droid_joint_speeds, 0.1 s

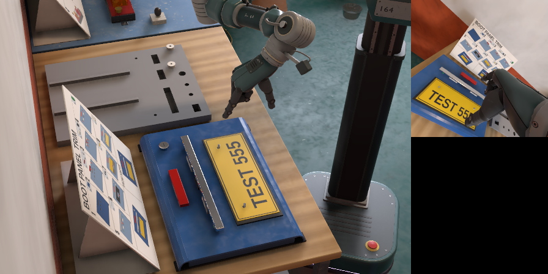R joints 53 63 -48 126 43 -116 99, 463 -305 272, -1 0 -100, 54 -84 0, 71, tips 15 -12 123, 15 104 124, 6 44 74, -10 40 66, -22 39 60. Torso joints 759. Base. Camera 1623 -112 1271, -71 -18 -68, -26 97 1

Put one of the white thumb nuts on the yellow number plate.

[-0.09, 0.14, 0.03, 0.09, 0.03, 0.09, 0.03, 0.29, -0.001, 0.053, 0.009, 0.000, -0.028, 0.008, 0.000, 0.000, 0.000, 0.000, 0.000, 0.000, 0.000, 0.000, 0.000, 0.004, 0.000, 0.000, 0.00]
